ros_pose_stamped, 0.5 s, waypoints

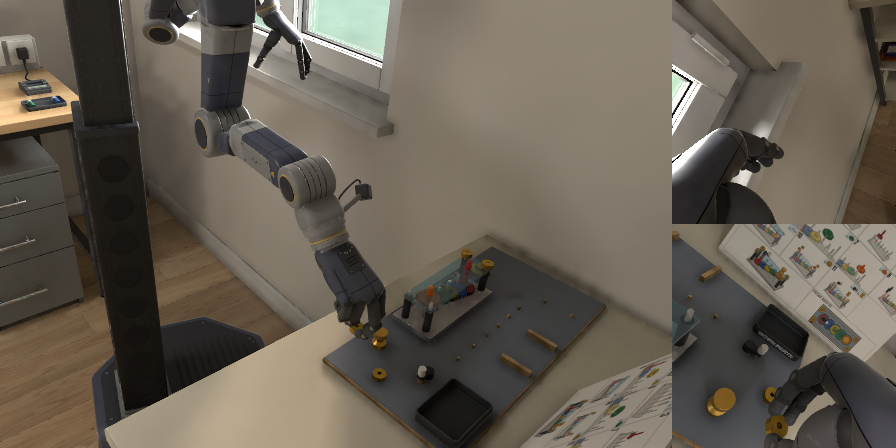R 181 -569 82, 0 0 -100, 35 -94 0, 13, tips 15 33 124, 24 61 125, 6 62 125, -10 43 56, -22 42 51. L 314 178 253, -16 6 -98, -93 34 17, 96, tips 15 12 123, 21 -106 124, 4 -106 125, -13 -107 122, -28 -104 102. Base. Camera -163 -1141 671, 39 76 -53, 91 -41 8
right_pose: {position: {x: 0.1808, y: -0.5694, z: 0.0823}, orientation: {x: 0.984, y: 0.179, z: 0.001, w: 0.000}}
right_gripper: {position: 0.0134}
right_thumb: {thumb_x: 0.0155, thumb_y: 0.0334, thumb_z: 0.1240}
right_index: {index_x: 0.0245, index_y: 0.0615, index_z: 0.1250}
right_middle: {middle_x: 0.0060, middle_y: 0.0620, middle_z: 0.1251}
right_ring: {ring_x: -0.0099, ring_y: 0.0430, ring_z: 0.0558}
right_little: {little_x: -0.0219, little_y: 0.0416, little_z: 0.0507}
left_pose: {position: {x: 0.3144, y: 0.1777, z: 0.2527}, orientation: {x: 0.571, y: -0.816, z: -0.071, w: 0.051}}
left_gripper: {position: 0.0960}
left_thumb: {thumb_x: 0.0150, thumb_y: 0.0121, thumb_z: 0.1231}
left_index: {index_x: 0.0211, index_y: -0.1057, index_z: 0.1242}
left_middle: {middle_x: 0.0040, middle_y: -0.1062, middle_z: 0.1253}
left_ring: {ring_x: -0.0125, ring_y: -0.1069, ring_z: 0.1216}
left_little: {little_x: -0.0281, little_y: -0.1044, little_z: 0.1022}
base: {forward: 0.0000, left: 0.0000, turn_left: 0.000}

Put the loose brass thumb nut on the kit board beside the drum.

right_pose: {position: {x: 0.1774, y: -0.5695, z: 0.0264}, orientation: {x: 0.983, y: 0.182, z: -0.001, w: 0.000}}
right_gripper: {position: 0.0002}
right_thumb: {thumb_x: 0.0165, thumb_y: 0.0492, thumb_z: 0.1189}
right_index: {index_x: 0.0228, index_y: 0.0539, index_z: 0.1226}
right_middle: {middle_x: 0.0055, middle_y: 0.0549, middle_z: 0.1221}
right_ring: {ring_x: -0.0101, ring_y: 0.0426, ring_z: 0.0559}
right_little: {little_x: -0.0215, little_y: 0.0416, little_z: 0.0507}
left_pose: {position: {x: 0.3147, y: 0.1778, z: 0.2526}, orientation: {x: 0.571, y: -0.816, z: -0.071, w: 0.051}}
